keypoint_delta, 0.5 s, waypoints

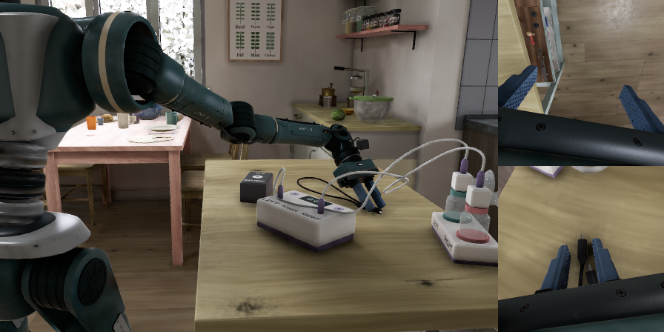R 320 355 1041, 40 70 -59, -83 0 -56, 30. L -314 123 1211, 0 100 0, -98 0 19, 110. Base. Camera 374, 0 24 97, 100 -1 0

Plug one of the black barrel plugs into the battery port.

R500504500475500483525500517 L500500500 B500500500
